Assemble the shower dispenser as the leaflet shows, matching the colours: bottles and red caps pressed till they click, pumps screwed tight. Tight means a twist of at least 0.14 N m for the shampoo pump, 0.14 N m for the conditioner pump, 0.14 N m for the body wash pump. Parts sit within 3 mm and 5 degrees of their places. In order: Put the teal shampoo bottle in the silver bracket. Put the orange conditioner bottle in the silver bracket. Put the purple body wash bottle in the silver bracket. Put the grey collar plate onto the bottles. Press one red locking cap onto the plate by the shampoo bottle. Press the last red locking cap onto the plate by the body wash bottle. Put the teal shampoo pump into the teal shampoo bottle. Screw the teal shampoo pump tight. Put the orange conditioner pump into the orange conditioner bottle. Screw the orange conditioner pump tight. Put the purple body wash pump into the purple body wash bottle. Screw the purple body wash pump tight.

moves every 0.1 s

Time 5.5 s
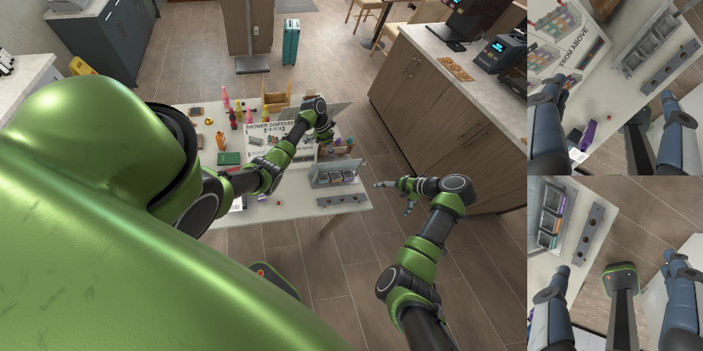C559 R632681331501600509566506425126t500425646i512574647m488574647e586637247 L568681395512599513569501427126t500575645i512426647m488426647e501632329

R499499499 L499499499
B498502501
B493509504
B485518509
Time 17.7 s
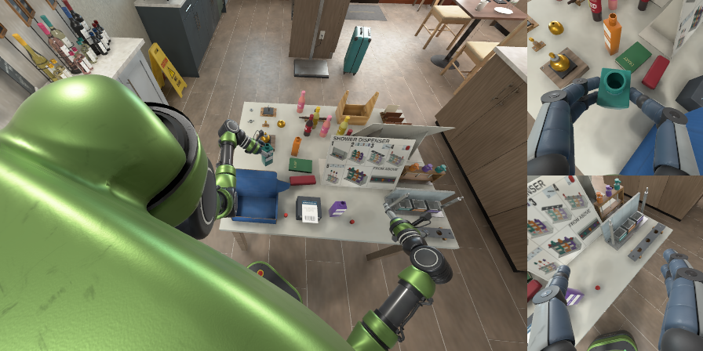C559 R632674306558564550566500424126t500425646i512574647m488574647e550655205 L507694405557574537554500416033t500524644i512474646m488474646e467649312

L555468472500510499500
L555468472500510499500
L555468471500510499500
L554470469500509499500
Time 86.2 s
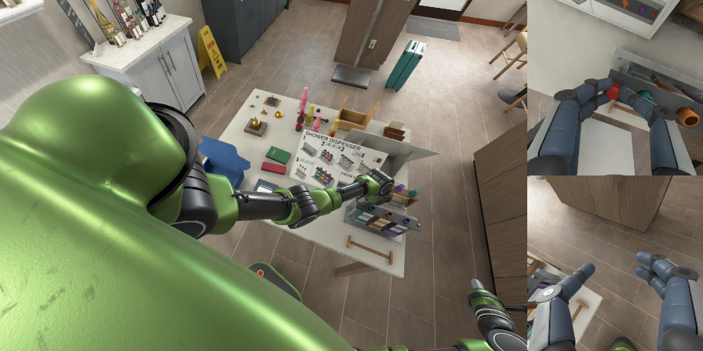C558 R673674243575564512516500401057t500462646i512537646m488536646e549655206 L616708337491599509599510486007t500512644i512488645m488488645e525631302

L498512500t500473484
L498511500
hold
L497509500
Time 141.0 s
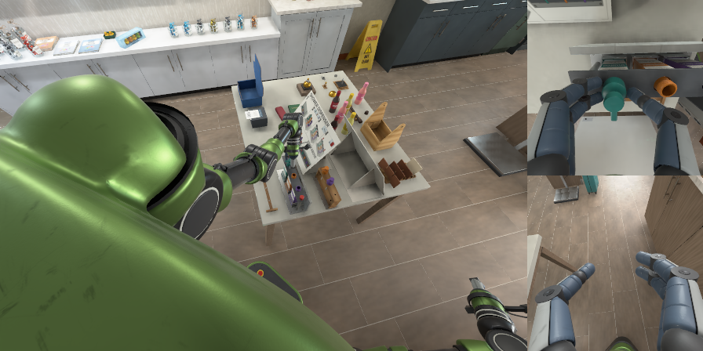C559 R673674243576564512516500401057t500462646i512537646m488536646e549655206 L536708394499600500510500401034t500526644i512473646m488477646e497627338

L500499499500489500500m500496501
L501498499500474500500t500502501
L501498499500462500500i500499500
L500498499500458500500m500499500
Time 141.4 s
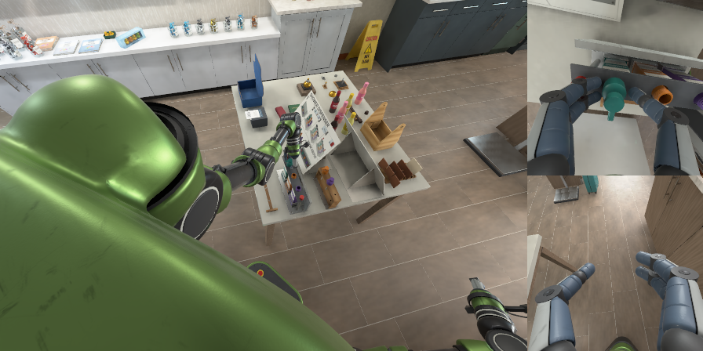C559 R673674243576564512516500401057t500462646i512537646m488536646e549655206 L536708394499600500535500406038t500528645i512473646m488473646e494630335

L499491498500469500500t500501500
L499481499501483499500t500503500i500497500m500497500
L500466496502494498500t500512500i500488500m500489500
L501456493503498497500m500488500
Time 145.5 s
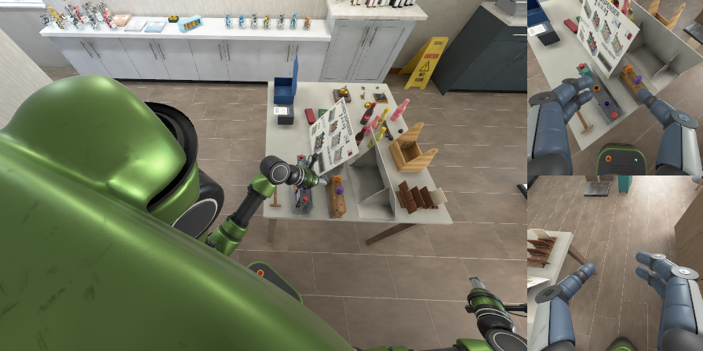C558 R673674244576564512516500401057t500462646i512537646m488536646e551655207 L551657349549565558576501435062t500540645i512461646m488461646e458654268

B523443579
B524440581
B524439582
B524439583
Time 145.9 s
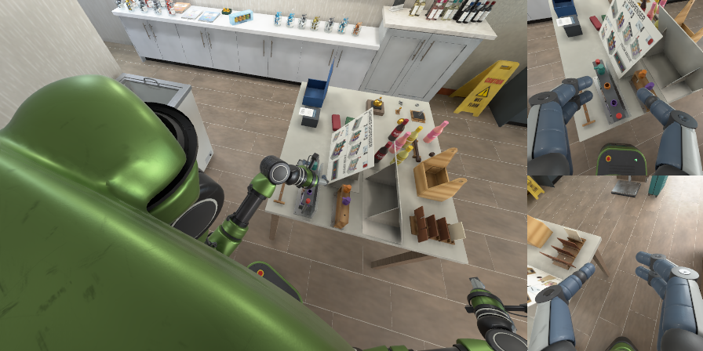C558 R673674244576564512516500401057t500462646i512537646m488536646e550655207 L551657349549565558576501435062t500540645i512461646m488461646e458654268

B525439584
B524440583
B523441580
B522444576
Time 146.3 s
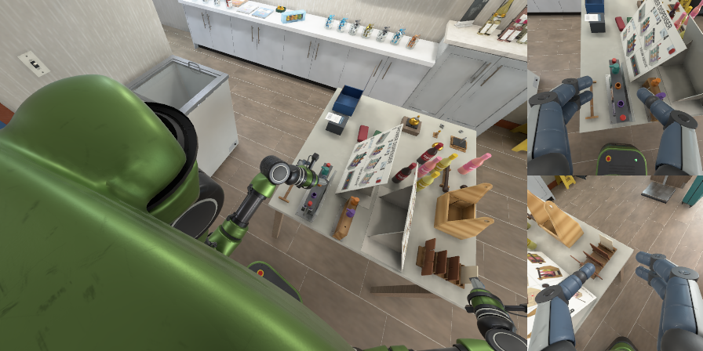C558 R673674244575564512516500401057t500462646i512537646m488536646e550655207 L550657349549565558576501435062t500540645i512461646m488461646e457654268

B521447572
B519451567
B517455561
B515460554
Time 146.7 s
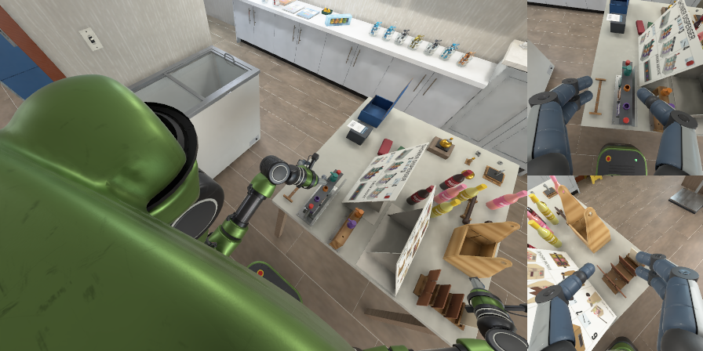C558 R673674244575565512516500401057t500462646i512537646m488536646e549655207 L550657349549565558576501435062t500540645i512461646m488461646e457654268

B512465547
B509471539
B507478530
B505485520
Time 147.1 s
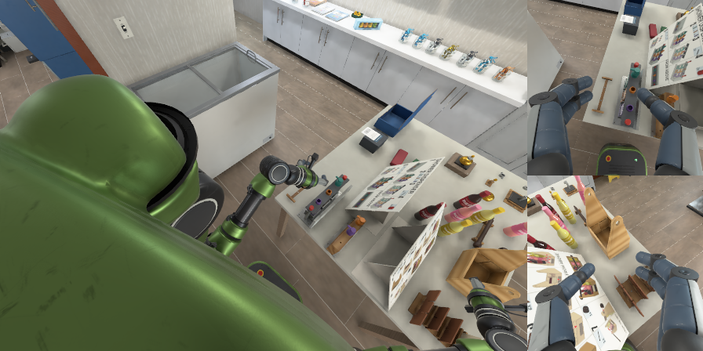C558 R672674244575565512516500401057t500462646i512537646m488536646e549655207 L550657349549565558576501435062t500540645i512461646m488461646e456654268

B503492511
hold
hold
hold
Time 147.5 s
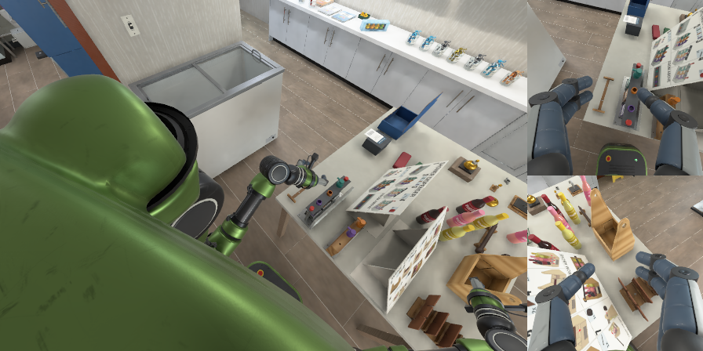C558 R673674243576564512516500401057t500462646i512537646m488536646e549655206 L550657349549565558576501435062t500540645i512461646m488461646e457654268

hold
hold
hold
L504504491498499502500
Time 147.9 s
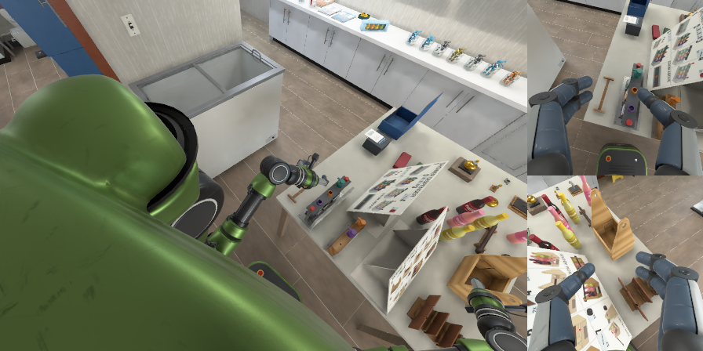C558 R673674243576564512516500401057t500462646i512537646m488536646e550655206 L550657349549565558576501435062t500540645i512461646m488461646e458654268

L508509481495497504500
L515517468490495506500
L521523458487494508500
L527528452485493510500
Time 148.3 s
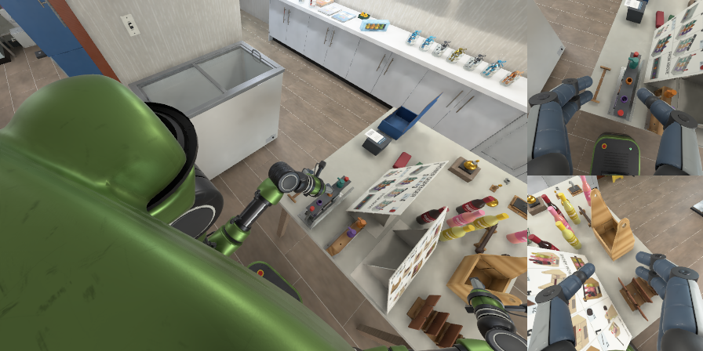C558 R673674243576564512516500401057t500462646i512537646m488536646e550655206 L555662340542573554579500439062t500540645i512461646m488461646e456654270

L532530451484493511500
L538531455482493511500
L544532460481493511500
L550531469481492511500
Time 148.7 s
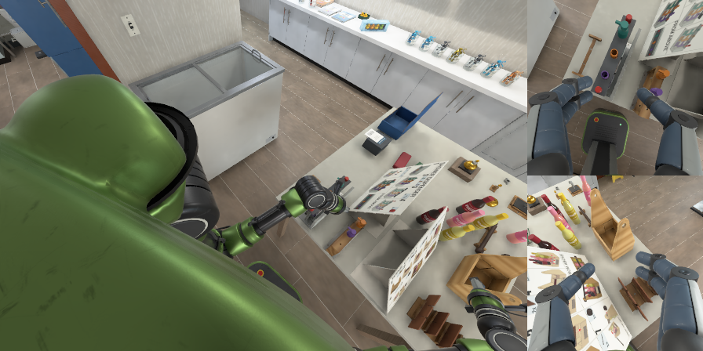C558 R673674243576564512516500401057t500462646i512537646m488536646e550655206 L568674324526588540584499446062t500540645i512461646m488461646e464655278

L555531478482492510500
L559529487483493509500
L561527495484494508500
L562525502484494507500
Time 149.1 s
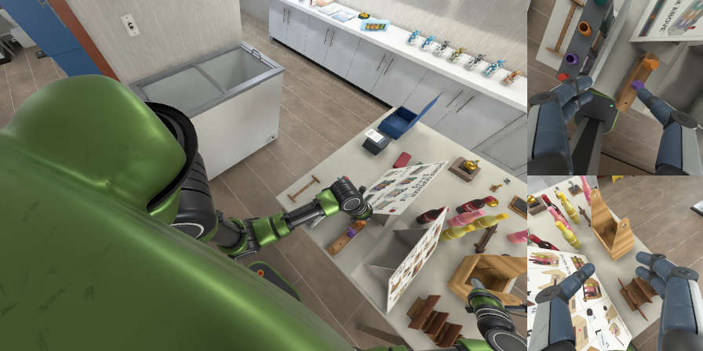C558 R673674243576564512516500401057t500462646i512537646m488536646e550655206 L588685317512597523589500454062t500540645i512461646m488461646e486653285

L562524506484494506500
L559523507485494506500
L554523506487495505500
L539524502491496503500
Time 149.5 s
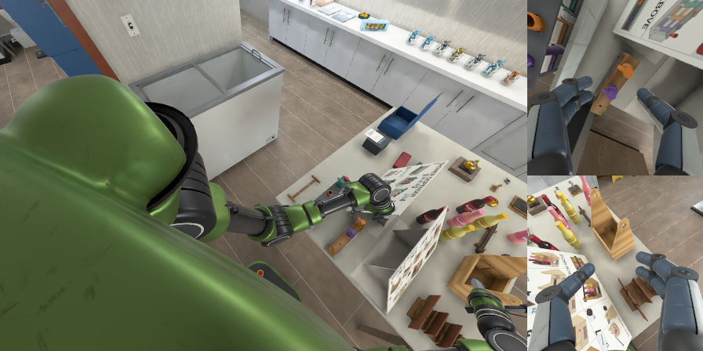C558 R673674243575564512516500401057t500462646i512537646m488536646e549655206 L609694318502600506592501461062t500540645i512461646m488461646e510643294

L524525498494497502500
L509525494
L501522493
L497515494
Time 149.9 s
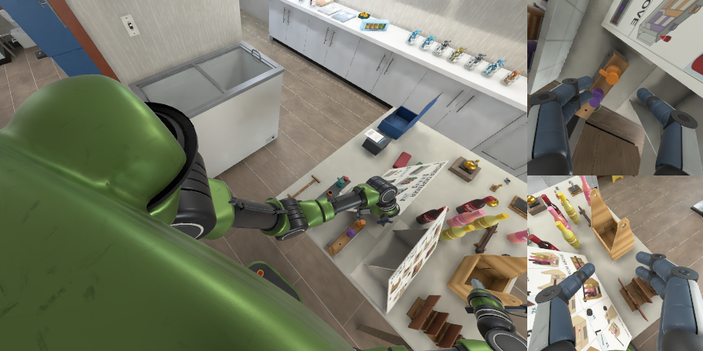C558 R672674243575564512516500401057t500462646i512537646m488536646e549655206 L615703317499600500593501464062t500540645i512461646m488461646e517638296

hold
hold
hold
hold
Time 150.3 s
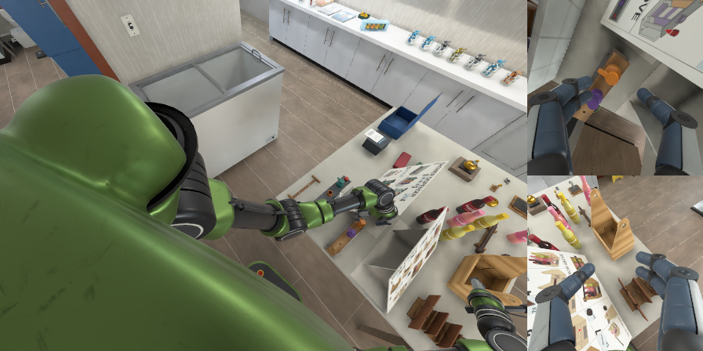C558 R673674243575564512516500401057t500462646i512537646m488536646e549655206 L615705316500600500593501463062t500540645i512461646m488461646e517639295

hold
L498499500
hold
L497499501
hold
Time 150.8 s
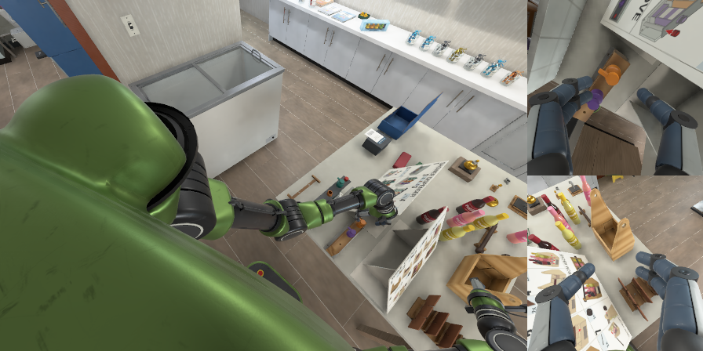C558 R673674243576564512516500401057t500462646i512537646m488536646e549655206 L615705316500600500593500464062t500540645i512461646m488461646e517639295

hold
hold
L498508501500499499500
L498519502500498499500
L497530503
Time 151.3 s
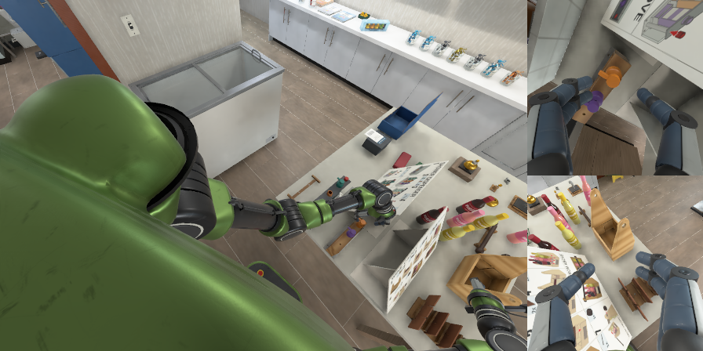C558 R673674243575564512516500401057t500462646i512537646m488536646e549655206 L614707317500600500593500464062t500540645i512461646m488461646e517639295

L498534502500498500500t500496500i500504500m500504500
L498532501t500495500i500510500m500510500
L498526500i500506500m500510500
L499515500500500499500t500495500i500505500m500505500
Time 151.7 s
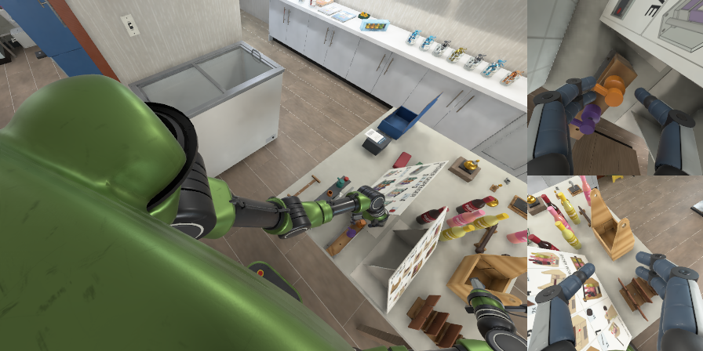C558 R673674243575564512516500401057t500462646i512537646m488536646e549655206 L614719317500600500594500466052t500536645i512467646m488467647e520637297

Lt500495500i500504500m500504500
Lt500495500m500502500
Lm500504500
Lt500486497i500511498m500512498
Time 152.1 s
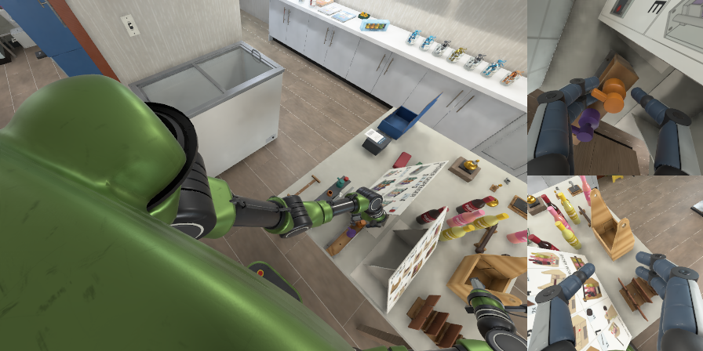C558 R673674243576564512516500401057t500462646i512537646m488536646e549655206 L614721317500600500594500466043t500531645i512471646m488471647e520636297

Lt500494500i500506500m500505500
Lm500504500
Li500503501
Lt500503501i500503501m500499501
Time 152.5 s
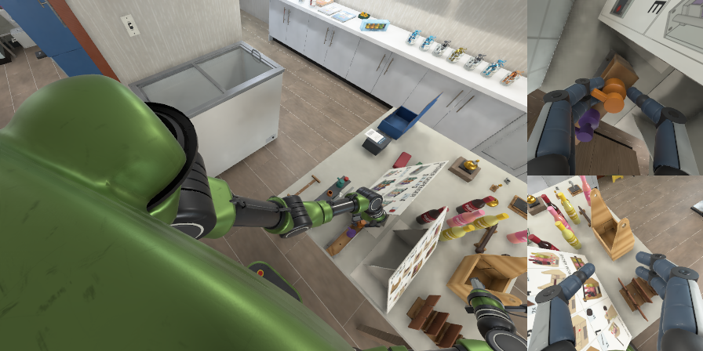C558 R673674243575564512516500401057t500462646i512537646m488536646e549655206 L614721317500600500594500466031t500525645i512477646m488477646e520636297

Lt500492498i500506499m500506499
Lt500478492i500515495m500517495
Lt500498500i500501500m500501500
Lt500493498i500509498m500508498
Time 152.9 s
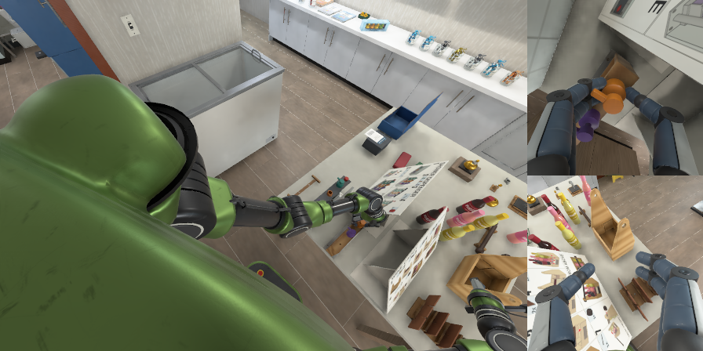C558 R673674243576564512516500401057t500462646i512537646m488536646e549655206 L614721317500600500594500466026t500522645i512480646m488478647e520636297

Lt500485494i500516495m500515495
Lt500481492i500518494m500517494
Li500516494
Lt500483494i500514495m500515495
Lt500485494m500514495
Lt500485495
Li500513496
Lt500486495m500513496
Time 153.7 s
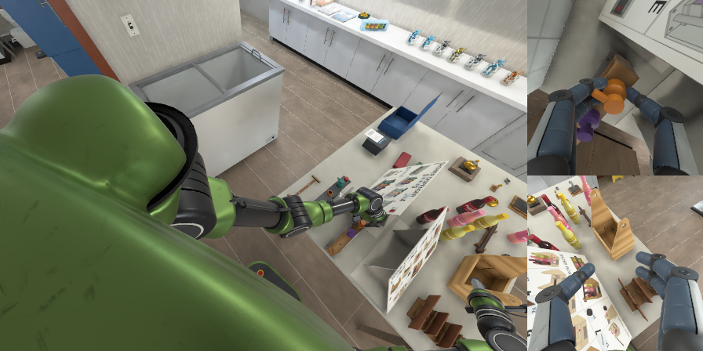C558 R673674243575564512516500401057t500462646i512537646m488536646e549655206 L614721317500600500594500466024t500521644i512482646m488480646e520636297

hold
Li500512496
Lt500487496m500512496
L499499499
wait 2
L499489499
L499477499t500488496i500511497m500511497
L499460500
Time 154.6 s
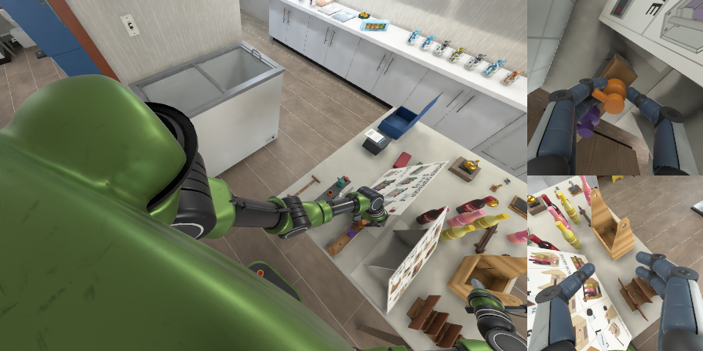C558 R673674243575564512516500401057t500462646i512537646m488536646e549655206 L614718317500600500594500466024t500522644i512482646m488480646e519637296

L499447499i500511496
L499438500
L497437502
L490444511
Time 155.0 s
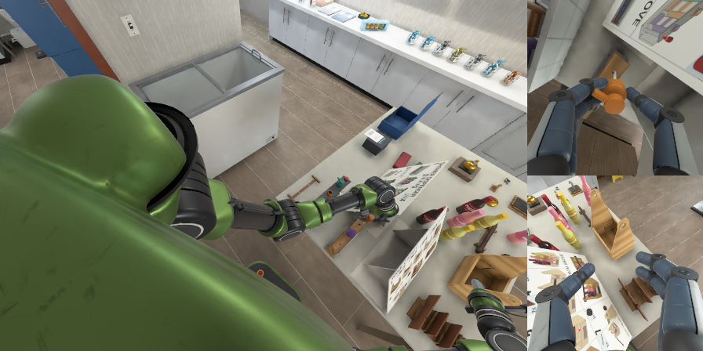C558 R673674243576564512516500401057t500462646i512537646m488536646e549655206 L615698317501600500594499466024t500522644i512482646m488480646e516640295

L481454521
L471464532
L464468541499500501500
L461469545
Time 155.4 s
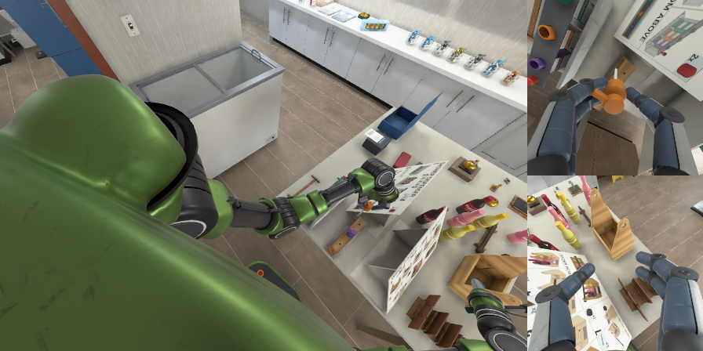C558 R673674243575564512516500401057t500462646i512537646m488536646e549655206 L607684327501600500594499466024t500522644i512482646m488480646e511641298

L459470546
L460471546500499502500
L460471546
L463473543
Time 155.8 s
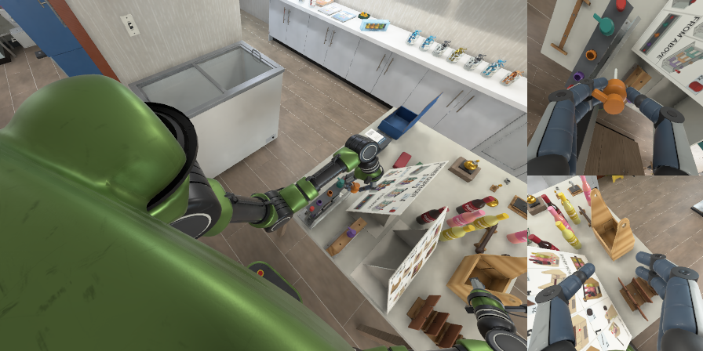C558 R673674243576564512516500401057t500462646i512537646m488536646e549655206 L593674343500600499594500467024t500522644i512482646m488480646e507642304

L467478537
L474491526
L481504514t500489497i500510497m500510497
L489515503
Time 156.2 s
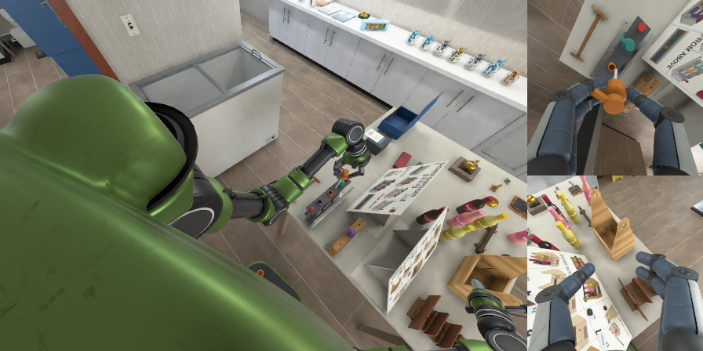C559 R673674243576564512516500401057t500462646i512537646m488536646e549655206 L584670353499600499594501467024t500522644i512482646m488480646e504642308

L494519497500500501500
L497514496
hold
Lt500489497i500509497
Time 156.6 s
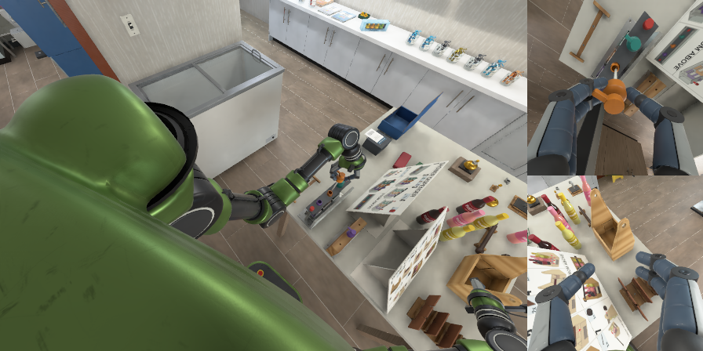C558 R673674243576564512516500401057t500462646i512537646m488536646e549655206 L582675353498600499594501467024t500522645i512482646m488480646e502643307

Lt500490497
hold
L499501499
L498508498m500509497
L497518496501500500500
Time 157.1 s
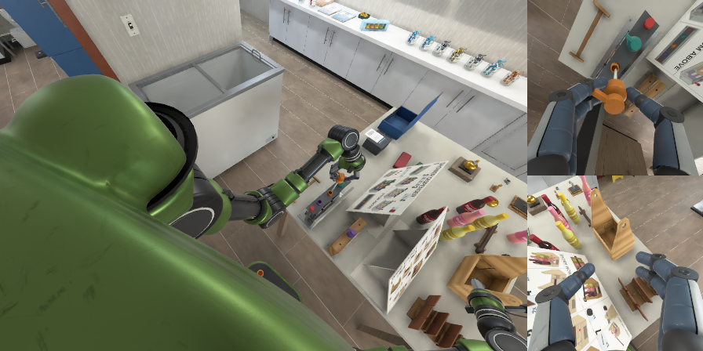C558 R673674243576564512516500401057t500462646i512537646m488536646e549655206 L582677353498600499594502467024t500522645i512482646m488480646e502644307

L496531496
L497542497
L498549499
L499551500
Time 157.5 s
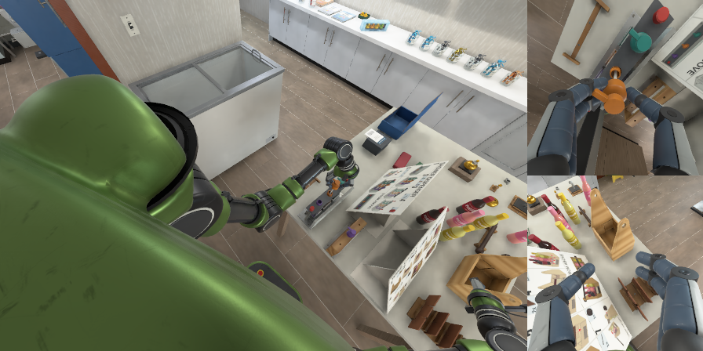C558 R673674243576564512516500401057t500462646i512537646m488536646e549655206 L582691352498600500594502467024t500522645i512482646m488480646e499645305

L499544500
L498535500
L498524499
L498517499
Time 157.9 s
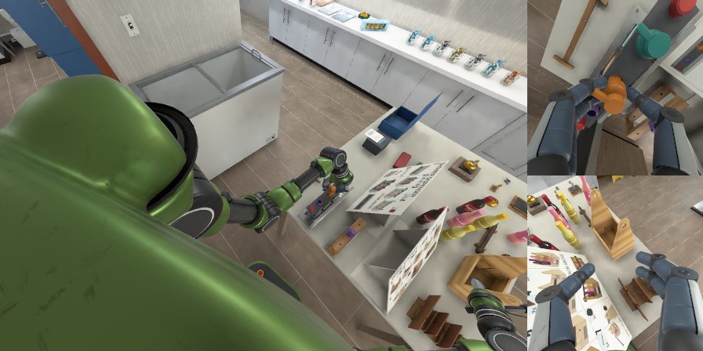C558 R673674243576564512516500401057t500462646i512537646m488536646e549655206 L582704352498600500594502467024t500522645i512482646m488480646e498646304

L499513499
L499511500
L499507500
L499503500500503500500
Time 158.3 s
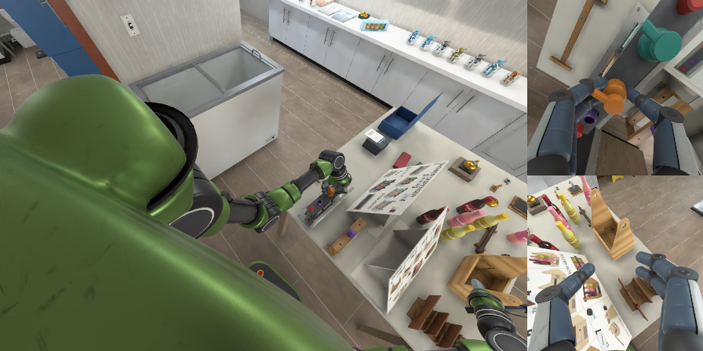C558 R673674243576564512516500401057t500462646i512537646m488536646e550655206 L582707352498600500594502467024t500522645i512482646m488480646e499646304

L499501499500520500500
L500501499500539500500
L500501499500553500500
L500501499500559500500
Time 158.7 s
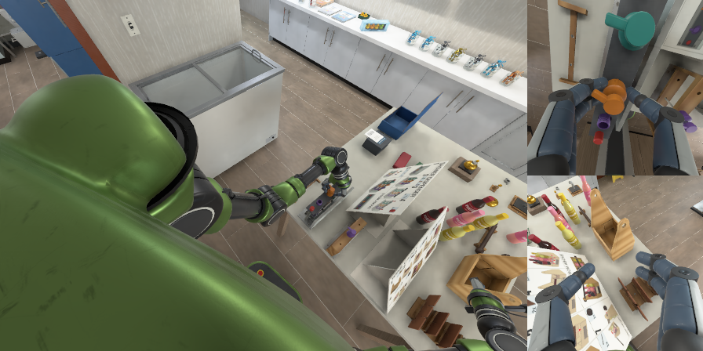C558 R673674243576564512516500401057t500462646i512537646m488536646e550655206 L582707352498600502570503429024t500522645i512482646m488480646e503643308

L500501499500560500500
L500501500500561500500t500489497i500510497m500510497
L500501500499561500500
L500501499499560500500
